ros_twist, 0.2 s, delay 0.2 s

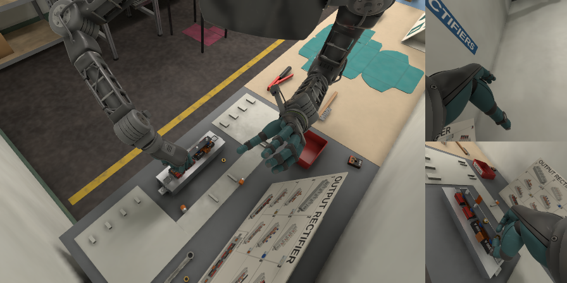R 374 -132 71, 2 0 -100, -11 99 0, 8, tips 16 30 107, 18 63 108, 6 43 74, -10 40 66. L 462 92 395, 77 -62 -15, -50 -44 -75, 96, tips 15 12 123, 21 -106 124, 4 -106 125, -13 -107 122. Base. Camera 745 88 805, -56 -16 -81, -30 95 3

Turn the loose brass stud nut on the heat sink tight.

right_twist: {linear: {x: 0.070, y: -0.012, z: -0.001}, angular: {x: 0.00, y: 0.00, z: 0.00}}
right_gripper: {position: 0.006}
right_thumb: {thumb_x: 0.000, thumb_y: 0.000, thumb_z: 0.000}
right_index: {index_x: 0.000, index_y: 0.000, index_z: 0.000}
right_middle: {middle_x: 0.000, middle_y: 0.000, middle_z: 0.000}
right_ring: {ring_x: 0.000, ring_y: 0.000, ring_z: 0.000}
left_twist: {linear: {x: 0.000, y: 0.000, z: 0.000}, angular: {x: 0.00, y: 0.00, z: 0.00}}
left_gripper: {position: 0.096}
left_thumb: {thumb_x: 0.000, thumb_y: 0.000, thumb_z: 0.000}
left_index: {index_x: 0.000, index_y: 0.000, index_z: 0.000}
left_middle: {middle_x: 0.000, middle_y: 0.000, middle_z: 0.000}
left_ring: {ring_x: 0.000, ring_y: 0.000, ring_z: 0.000}
cmd_vel: {linear: {x: 0.000, y: 0.000}, angular: {z: 0.00}}
